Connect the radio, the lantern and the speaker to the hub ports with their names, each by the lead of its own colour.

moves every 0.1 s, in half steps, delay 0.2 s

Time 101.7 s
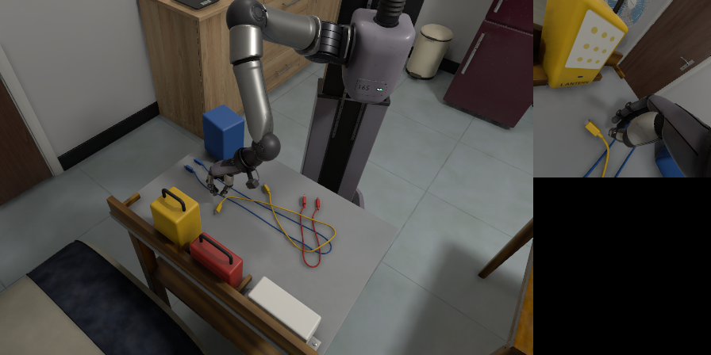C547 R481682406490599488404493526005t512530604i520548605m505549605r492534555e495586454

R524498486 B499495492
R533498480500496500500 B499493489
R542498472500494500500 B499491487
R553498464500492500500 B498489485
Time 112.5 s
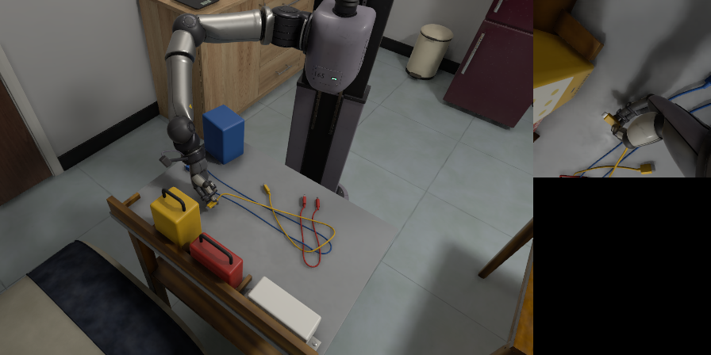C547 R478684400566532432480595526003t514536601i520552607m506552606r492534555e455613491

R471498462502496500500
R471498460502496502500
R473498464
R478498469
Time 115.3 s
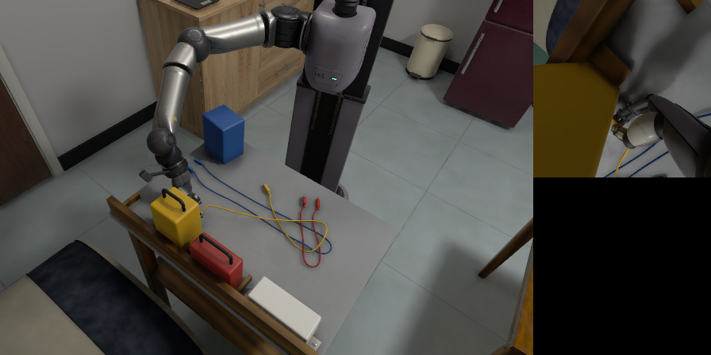C547 R469684389568534435478594527003t513536601i520552607m506552607r492534555e460617479

hold
hold
R502498500
R505498503
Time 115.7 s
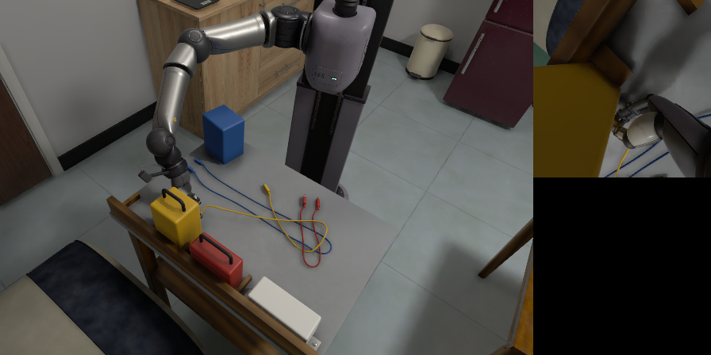C547 R469684388568534435478594527003t513536601i520552607m506552607r492534555e460618479

R505496503500502502500
R507496503503504504500
R505496503505504505500
R504496501505504507500
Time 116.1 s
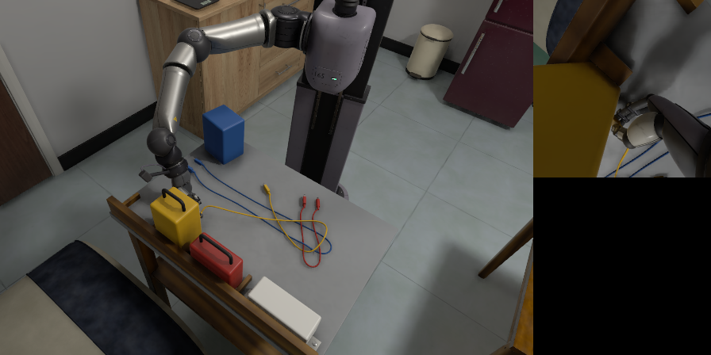C547 R469684389568535435478594527003t513536601i520552607m506552606r492534555e460617479

R502496498
hold
R499498496503500504500
R499496496503500508500
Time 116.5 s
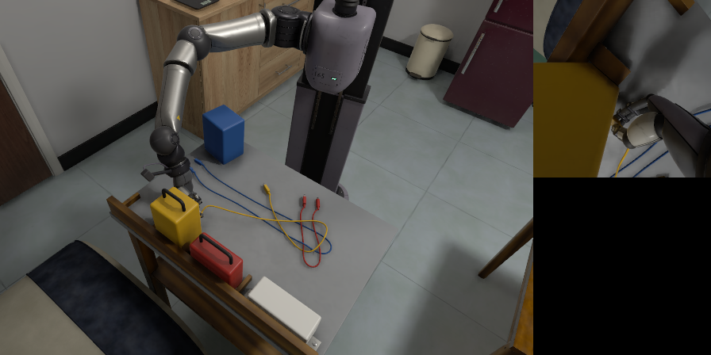C547 R470684389565539435476592530003t513536601i520552607m506552606r492534555e460616479

R499496496506500509500
hold
R500498498500500500500
R500500498492500491500
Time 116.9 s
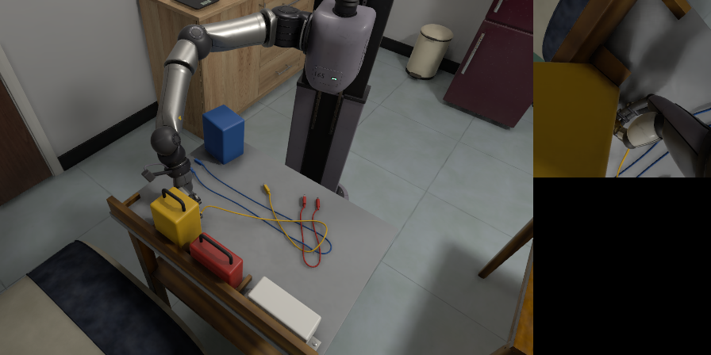C547 R469684388564542436472591532003t513537601i520553607m506552606r492534555e461615478

R500500500489500486500
R500500500489500486500
R500498500495500495500
R502498498503500504500
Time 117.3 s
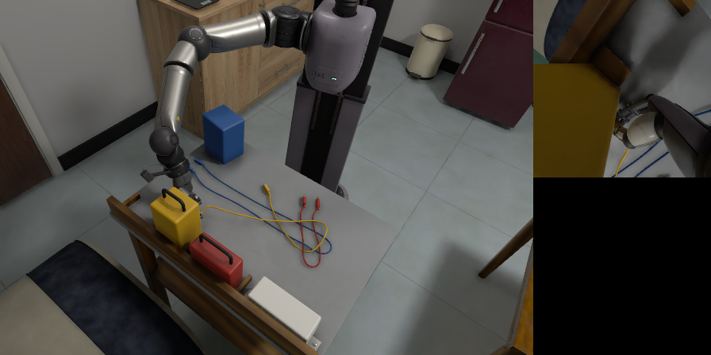C547 R469684388566537434477593529003t513537601i520553607m506552606r492534555e460616478

R502496498503500508500
hold
hold
hold
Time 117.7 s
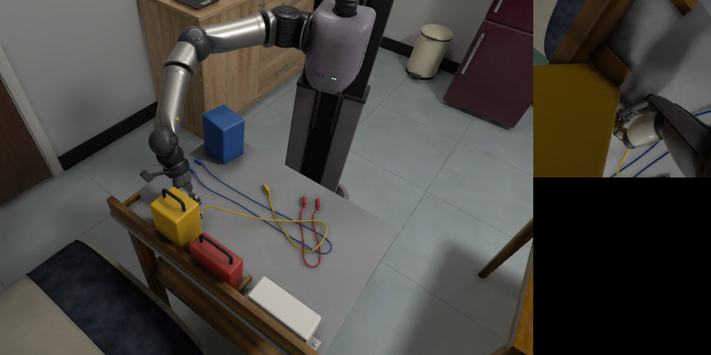C547 R469684388565538435476592530003t513537601i520553607m506552606r492534555e460616478

hold
R502498502
R503498504500502502500
R503498506501502504500
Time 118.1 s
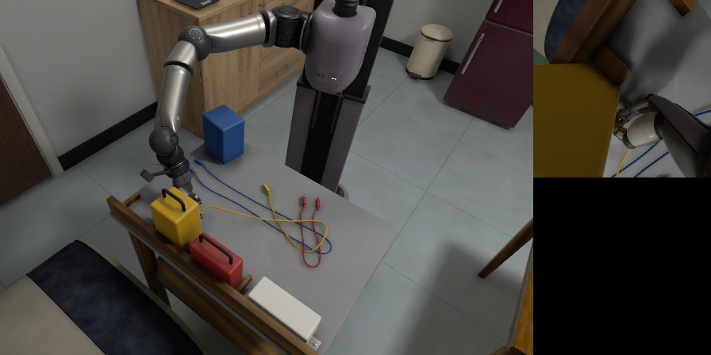C547 R469684388565538435476592530003t513537601i520553607m506552606r492534555e460616478

R505500505501502506500
R505500503502502510500
R503500504502504512500
R502498502
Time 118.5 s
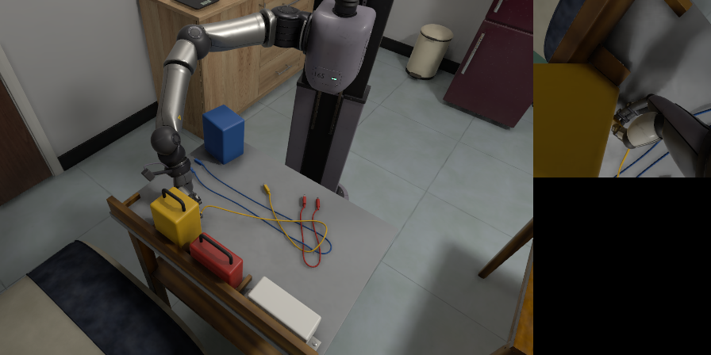C547 R470684388564540434474592530003t513537601i520553607m506552607r492534555e460615479

R502498502501502506500
hold
hold
hold
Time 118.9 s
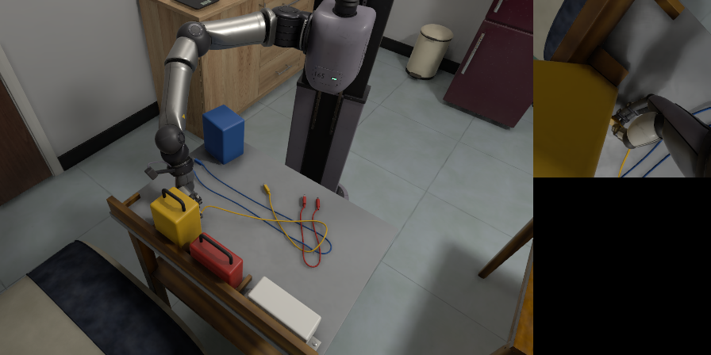C547 R470684389561543433470590532003t513537601i520552607m506552606r492534555e460613479

R502498500500504500500
R502498498500508500500
R499498496
R499498494
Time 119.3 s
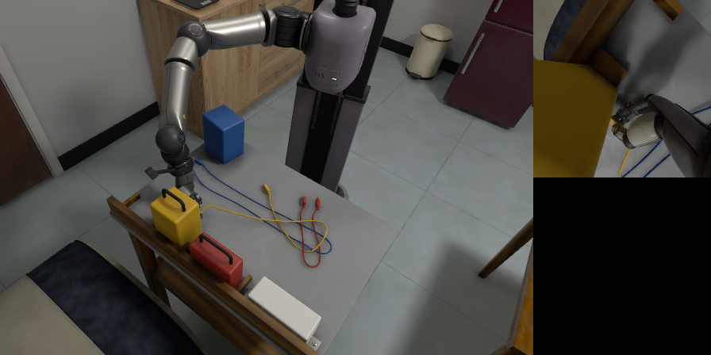C547 R470684389560544433470590532003t513537601i520552607m506552607r492534555e460613479

hold
hold
hold
R500498500
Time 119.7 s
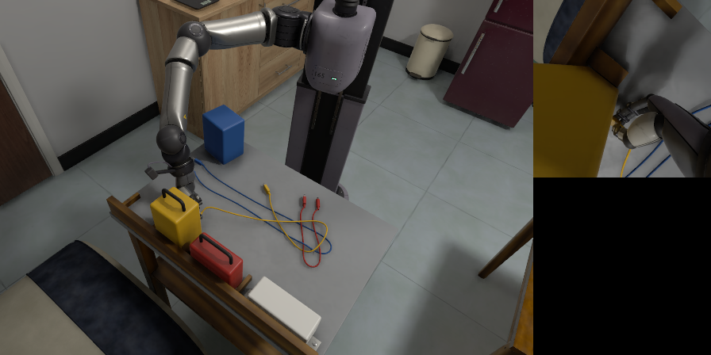C547 R469685388558544432471590533003t512537601i520552607m506552607r492534555e460613479

R503498504
hold
R505498503
R505496503
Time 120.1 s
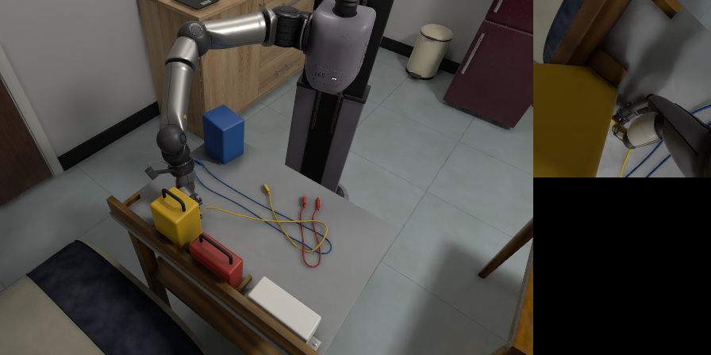C547 R469684388558544431471590533003t513537601i520552607m506552607r492534555e460613479

R504496501
R502496500
R500498498
R499498496
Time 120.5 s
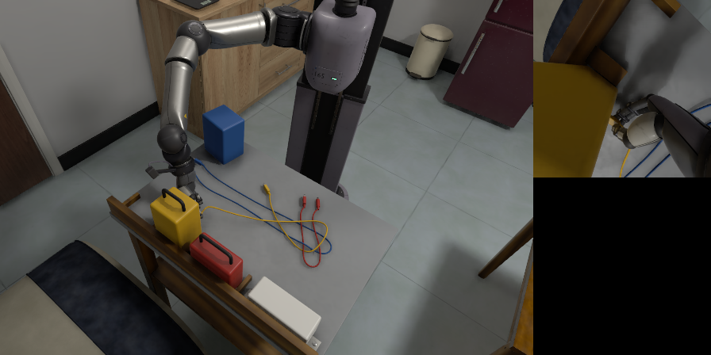C547 R470684388558544431471590533003t513537601i520552607m506552607r492534555e460613479

hold
R499498496
hold
hold
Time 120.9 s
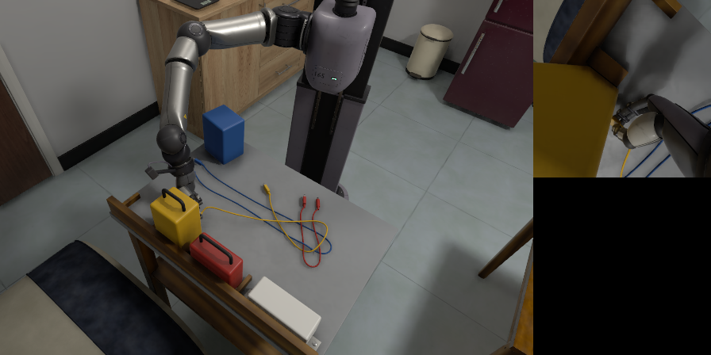C547 R470684388558544432471590533003t513537601i520552607m506552607r492534555e460613479

hold
R500496500
R502496502
R503498504
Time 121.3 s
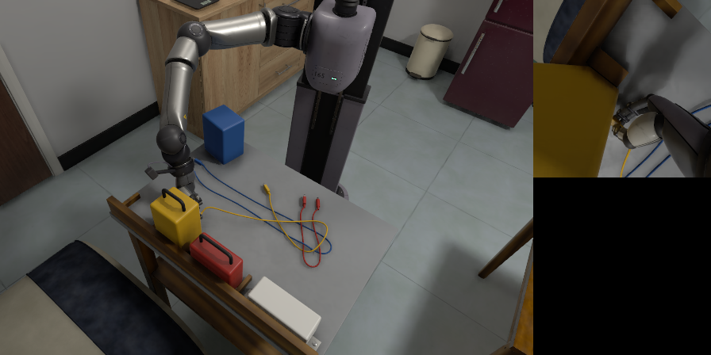C547 R469684388558544432471590533003t512537601i520552607m506552607r492534555e460613479

R505498503
R505498503
hold
hold
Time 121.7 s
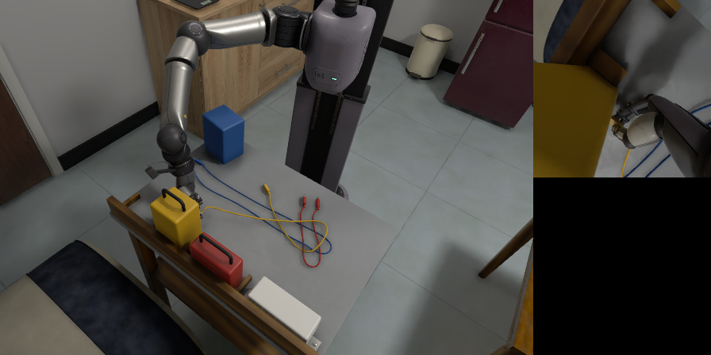C547 R470684388558544431471590533003t513537601i520552607m506552607r492534555e460613479

hold
hold
R500498500
R500498498498500500500
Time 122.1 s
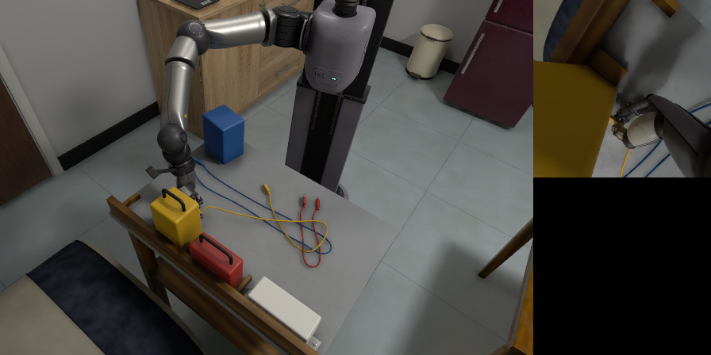C547 R470684388558544431471590533003t513537601i520552607m506552607r492534555e460612479

R497500494495500497500
R497500494495500495500
R495498495500502500500
R497496494505500507500
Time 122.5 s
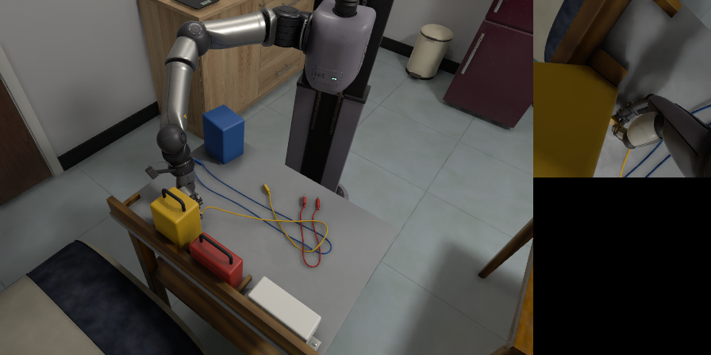C547 R470684388559542431472591532003t513537601i520552607m506552607r492534555e460613479

R497496492505500507500
R497496492502500502500
hold
hold
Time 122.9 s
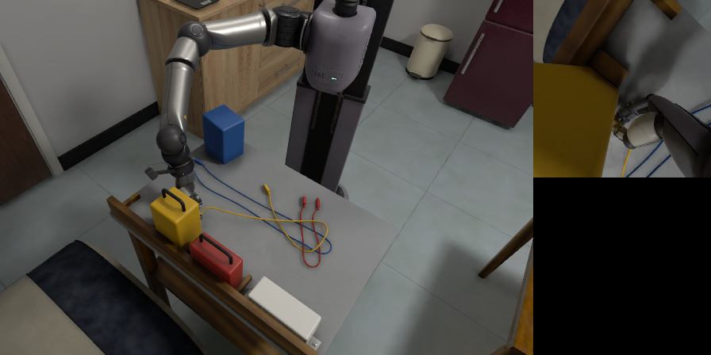C547 R469684388558545432470589534003t512537601i520552607m506552607r492534555e461613478

hold
R497498494500502498500
R495498493502502498500
R494498489
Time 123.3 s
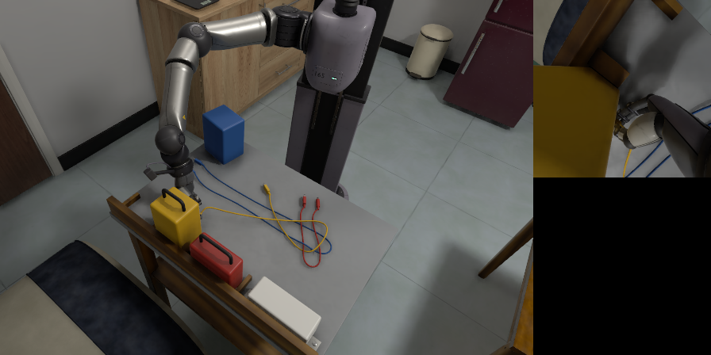C547 R469684388558544432471590534003t512537601i520552607m506552607r492534555e461613478

R492496489502500500500
R494496489t503506497
Rt502505496
hold
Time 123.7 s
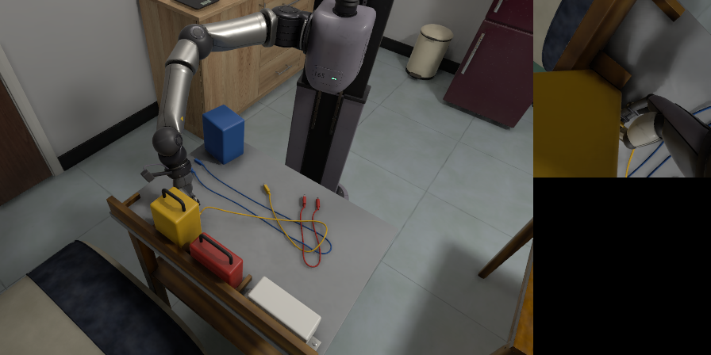C547 R468684386559544432473590535003t512537600i520552607m507553607r492534555e461614477

Rt502504496
hold
Rt502504496
R500496500
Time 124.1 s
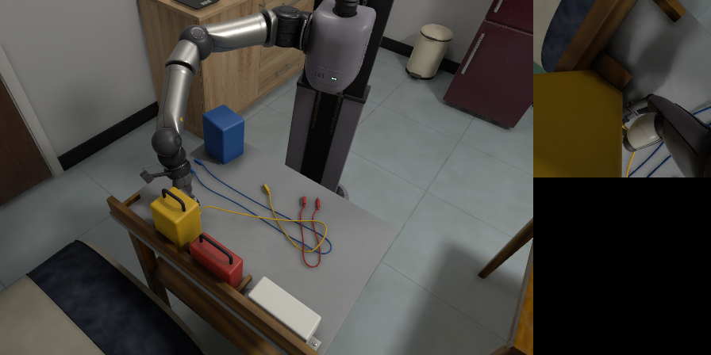C547 R468684386559545433473589535003t511537599i520552607m506552607r492534555e462614476

R502496502
hold
R502498502
R502498502
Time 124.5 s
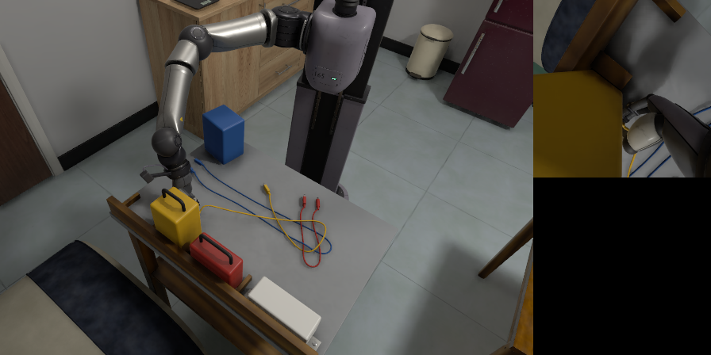C547 R468684386559545433473589535002t512537597i520552607m506552606r492534555e462614476

hold
hold
Rt501502499i500498500m500498500
Rt499500500i499500500m500501500
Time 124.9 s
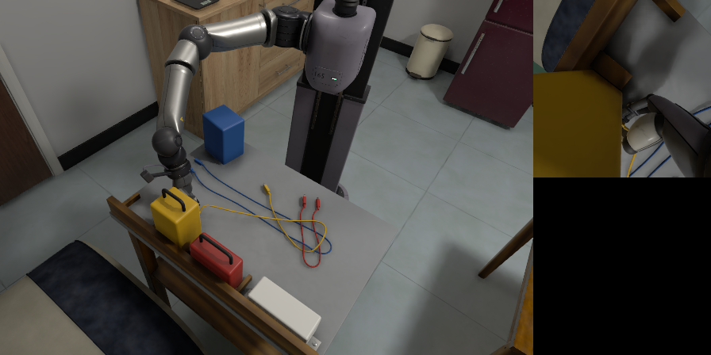C547 R468684386559545432472590535002t512536597i520552607m506551606r492534555e461614476

Rt500499500i500501500m500502500
Rt500498500i500503499m500503499
Rt500496500i500504499m500504499
Rt500491503i499509499m500508499
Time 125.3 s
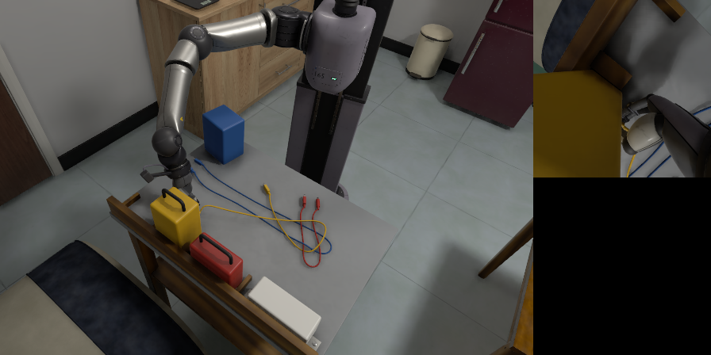C547 R468684386559544432472590535005t512535597i520553607m507553607r492534555e461614476

Rt500489505i500507499
Rt501491506i500503500m499503500
Rt501493504
Ri500499500
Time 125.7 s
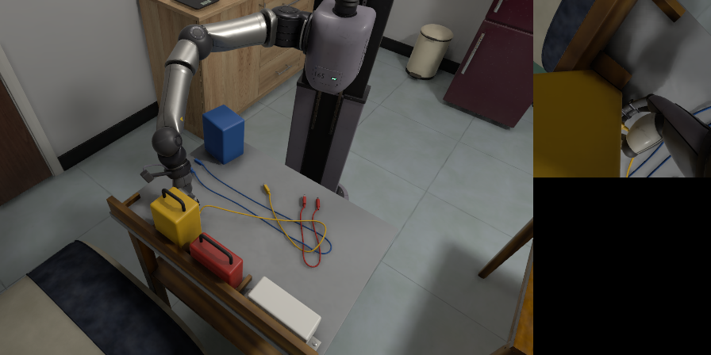C547 R468684386559545432472590535023t512525601i520561605m506561605r492534555e461614476

Rt500497501
hold
hold
hold
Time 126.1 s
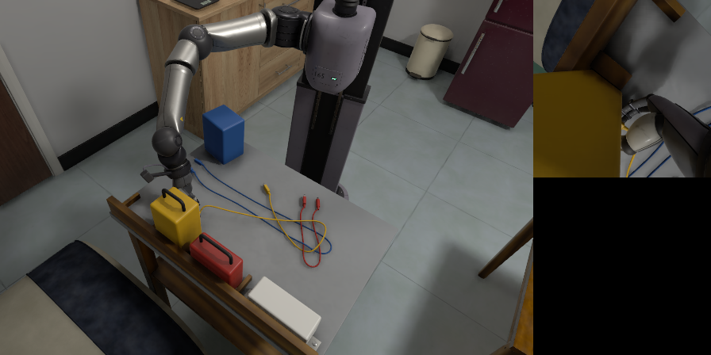C547 R468684386559545432472590535028t512520604i520560606m506560606r492534555e461614476

hold
hold
R499496504
R494492511
